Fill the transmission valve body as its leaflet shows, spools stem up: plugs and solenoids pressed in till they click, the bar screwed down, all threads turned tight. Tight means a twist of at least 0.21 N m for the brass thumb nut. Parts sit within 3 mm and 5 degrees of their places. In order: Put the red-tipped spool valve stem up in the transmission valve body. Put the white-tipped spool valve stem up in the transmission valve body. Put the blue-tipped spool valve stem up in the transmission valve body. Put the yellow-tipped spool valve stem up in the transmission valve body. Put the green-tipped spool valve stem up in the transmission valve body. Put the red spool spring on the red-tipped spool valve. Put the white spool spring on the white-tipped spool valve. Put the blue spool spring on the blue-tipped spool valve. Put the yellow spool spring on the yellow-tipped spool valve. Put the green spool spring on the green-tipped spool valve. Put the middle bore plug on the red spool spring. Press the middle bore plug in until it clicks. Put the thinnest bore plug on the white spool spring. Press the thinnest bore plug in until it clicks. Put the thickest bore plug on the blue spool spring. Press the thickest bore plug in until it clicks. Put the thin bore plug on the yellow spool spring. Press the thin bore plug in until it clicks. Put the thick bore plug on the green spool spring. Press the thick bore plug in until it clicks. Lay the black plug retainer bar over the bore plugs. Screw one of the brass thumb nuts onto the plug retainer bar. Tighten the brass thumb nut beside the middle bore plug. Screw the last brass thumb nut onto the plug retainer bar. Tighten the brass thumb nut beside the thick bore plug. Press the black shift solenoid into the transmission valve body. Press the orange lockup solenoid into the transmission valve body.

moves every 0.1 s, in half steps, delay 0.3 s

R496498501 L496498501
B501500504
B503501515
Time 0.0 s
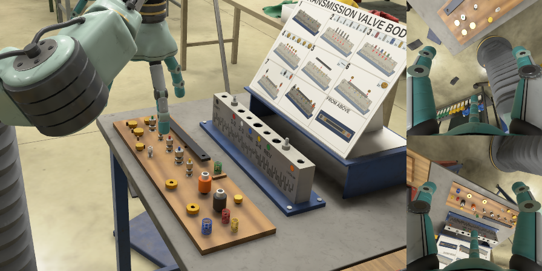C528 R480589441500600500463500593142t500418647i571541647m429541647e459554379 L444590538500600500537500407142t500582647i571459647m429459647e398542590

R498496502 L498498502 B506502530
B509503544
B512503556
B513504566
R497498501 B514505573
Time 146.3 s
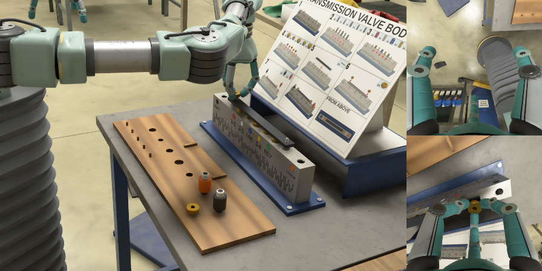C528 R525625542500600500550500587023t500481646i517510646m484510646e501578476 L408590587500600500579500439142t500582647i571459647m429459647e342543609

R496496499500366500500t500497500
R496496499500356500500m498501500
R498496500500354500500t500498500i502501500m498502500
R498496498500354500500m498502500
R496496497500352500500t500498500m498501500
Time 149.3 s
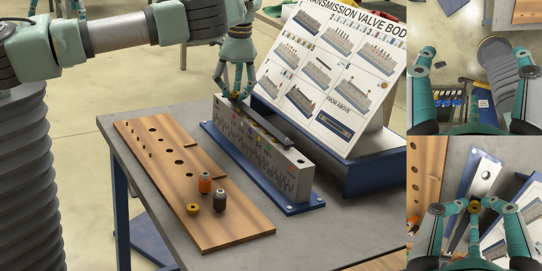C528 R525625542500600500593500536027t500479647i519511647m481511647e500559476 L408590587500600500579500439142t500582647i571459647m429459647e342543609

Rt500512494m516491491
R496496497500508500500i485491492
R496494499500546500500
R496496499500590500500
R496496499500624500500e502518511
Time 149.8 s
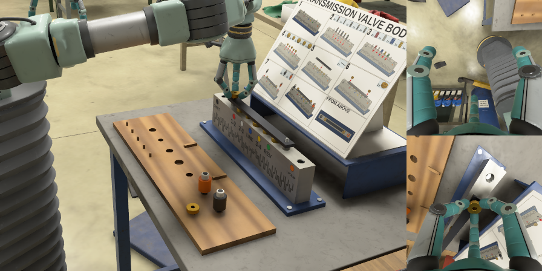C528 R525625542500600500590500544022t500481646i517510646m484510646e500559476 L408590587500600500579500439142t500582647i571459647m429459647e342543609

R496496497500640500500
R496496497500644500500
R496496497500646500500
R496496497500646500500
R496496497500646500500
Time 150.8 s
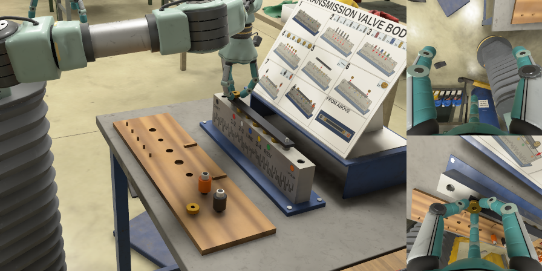C528 R525625542500600500530500405022t500481646i517509646m484510646e501563475 L408590587500600500579500439142t500582647i571459647m429459647e342542609

R496496499498644500500
R496496499500644500500
R496496499500646498500
R496496497500646498500
R496496497500646500500
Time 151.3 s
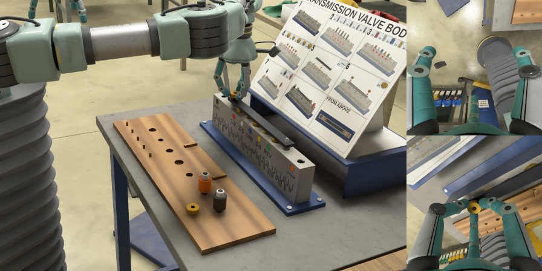C528 R525625542500600500434500425022t500481646i517509646m484509646e501566475 L408590587500600500579500439142t500582647i571459647m429459647e342542609

R496496497500646500500
R496496499500646500500
R496496499500646500500e499526516
R496496499500646500500
R496496497500646500500
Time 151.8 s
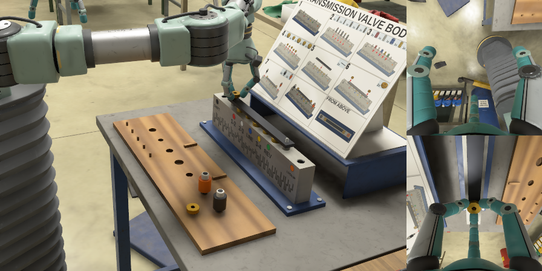C528 R525625542500600500402500518022t500481646i516509646m483509646e501569475 L408590587500600500579500439142t500582647i571459647m429459647e342542609

R496496497500646500500
R496496497500644500500
R496496497500644500500
R496496497500644500500
R496496497500640500500t500509496i489494494m512493494
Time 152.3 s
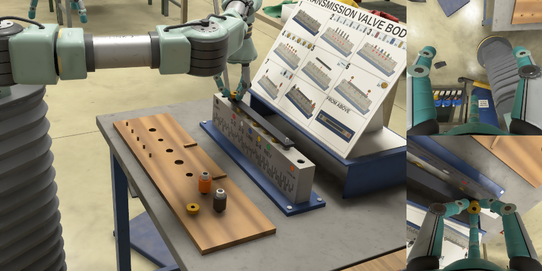C528 R525625542500600500465500594022t500481646i516509646m483509646e501574476 L408590587500600500579500439142t500582647i571459647m429459647e342542609

R496496497500610500500t500503499i496498498m504498498
Rt500499500i501500500m499500500
R496496499500490500500t500498500i501501500m498500500
R496496499500424500500t500496500i502501500m497501500
R496496499500378500500t500496500i503502500m496501500
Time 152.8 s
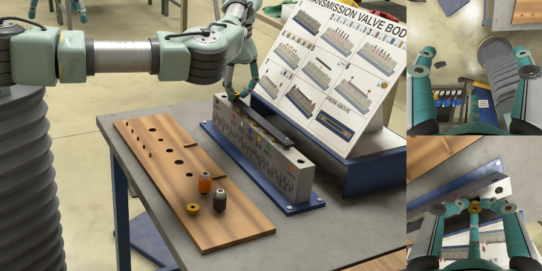C528 R525625542500600500555500584023t500481646i517510646m483510646e501578476 L408590587500600500579500439142t500582647i571459647m429459647e342542609

R498496500500358500500t500496500i504502500m496502500
R498496500500354500500t500497500m497502500
R496496499500354500500
R496496499500354500500i501501500
R496496499500352500500
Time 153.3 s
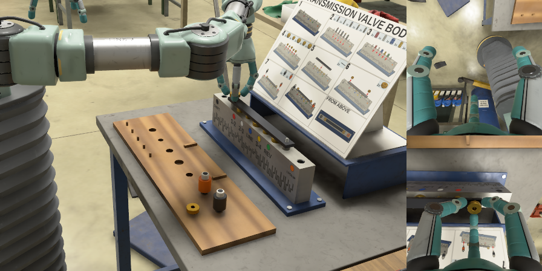C528 R525625542500600500498500600033t500475646i521512646m478512647e501576476 L408590587500600500579500439142t500582647i571459647m429459647e342542609

R496496499500352500500
R496496497500352500500
R496496497500352500500
R496496497502352500500
R496496499500354500500
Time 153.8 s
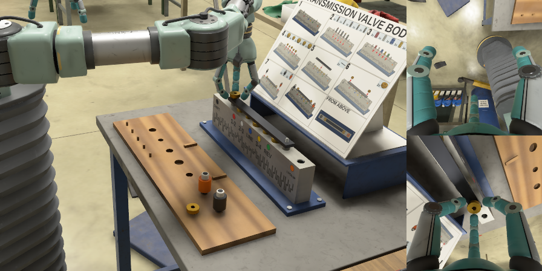C528 R525625542500600499412500548036t500474646i523513646m477513647e501571476 L408590587500600500579500439142t500582647i571459647m429459647e342542609

R496496499500354500500
R498496500500354500500
R496496499500352500500
R496496499500352500500
R496498497500352500500
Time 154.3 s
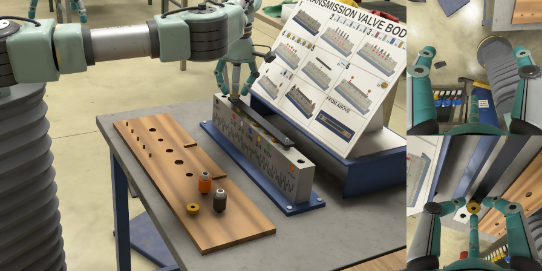C528 R525625542500600500414500449036t500474646i523513646m477513647e501567475 L408590587500600500579500439142t500582647i571459647m429459647e342542609

R498496498500352500500
R498498498500354500500
R498496500500354500500
R496496499500354500500
R496496499500352500500
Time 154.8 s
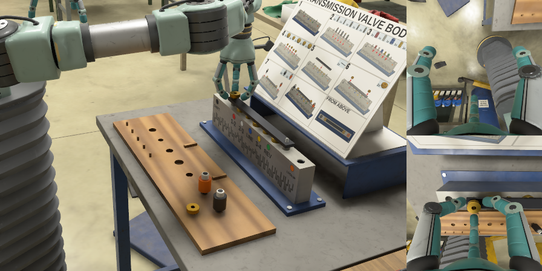C528 R525625542500600500502500400036t500474646i523513646m477513647e501564475 L408590587500600500579500439142t500582647i571459647m429459647e342542609

R496496499500352500500
R496496499500352500500
R496496499500352500500t500503500i497498500m504498500
R498496500500352500500t500504500i496498500
R498496500500360500500i496498500m504498500
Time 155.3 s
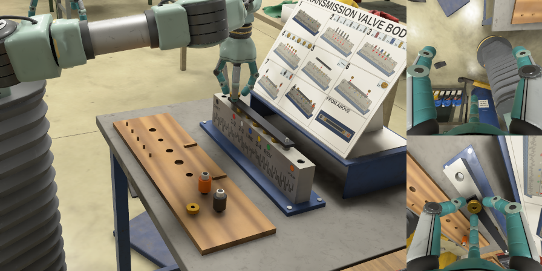C528 R525625542500600500587500451036t500474646i523513646m477513647e500561475 L408590587500600500579500439142t500582647i571459647m429459647e342542609

R498498498500400500500t500504500i496498500m505498500
R496496499500444500500t500504500i496497500m504498500
Rt500499501i500499500m501500500
Rt500503499i494496497m506496497
Rt500509496i488493493m513493493
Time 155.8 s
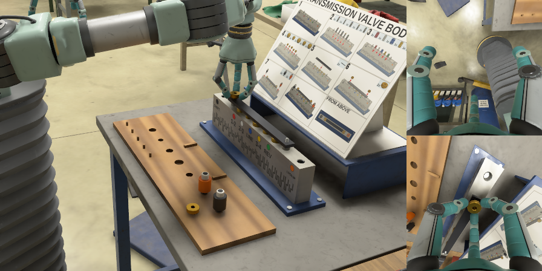C528 R525625542500600500592500540026t500479646i518511647m482510647e500559476 L408590587500600500579500439142t500582647i571459647m429459647e342542609

Rt500512494i484491491m516491491
R496496499500526500500
R496496499500570500500t500510495
R496496499500610500500e501518508
R496496497500634500500
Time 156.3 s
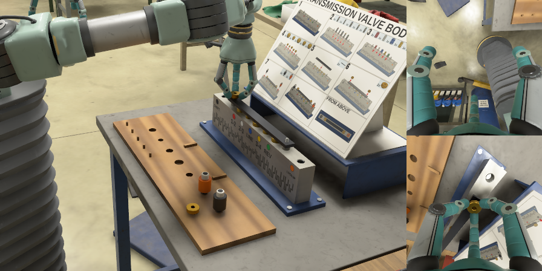C528 R525625542500600500590500544022t500481646i517510646m484509646e500559476 L408590587500600500579500439142t500582647i571459647m429459647e342542609

R496496497500642500500
R496496499500644500500
R496496499500646500500
R496496499500646500500
R496496499500646500500
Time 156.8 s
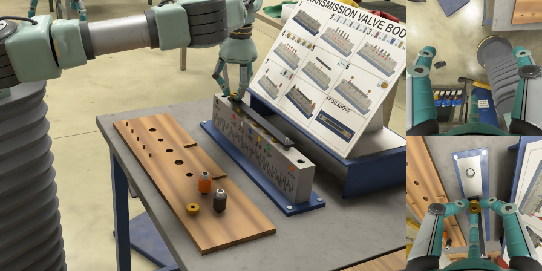C528 R525625542500600500594500467022t500481645i517510646m484509646e500561475 L408590587500600500579500439142t500582647i571459647m429459647e342542609

R496496499500646500500
R496496499500646498500
R496496497500646498500
R496496497500646500500
R496496497500646500500
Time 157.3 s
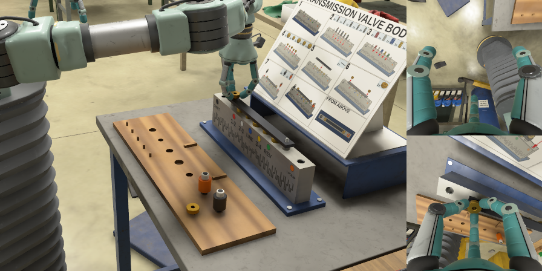C528 R525625542500600500520500402022t500481645i517510646m484509646e501564475 L408590587500600500579500439142t500582647i571459647m429459647e342542609

R496496499500646500500
R496496499500646500500
R496496499500644500500
R496496499500644500500
R496496499500646500500
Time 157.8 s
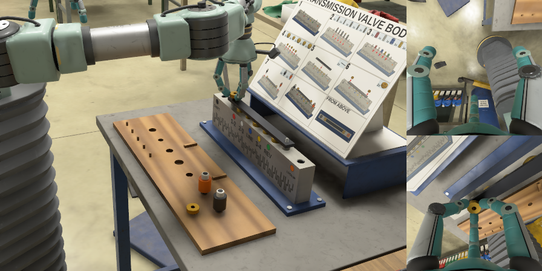C528 R525625542500600500426500432022t500481645i517509645m484509646e501566475 L408590587500600500579500439142t500582647i571459647m429459647e342542609

R496496497500646500500
R496496497500646500500
R496496497500646500500i486493493e500524514
R496496497500646500500
R496496497500646500500
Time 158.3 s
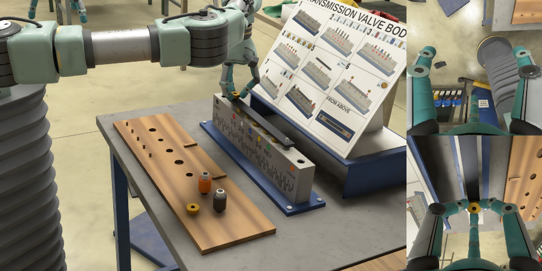C528 R525625542500600500404500528022t500481645i516509645m484509646e501570475 L408590587500600500579500439142t500582647i571459647m429459647e342542609

R496496497500644500500
R496496497500644500500
R496496497500646500500
R496496497500646500500
R496496497500626500500t500505498i492496496m508496496
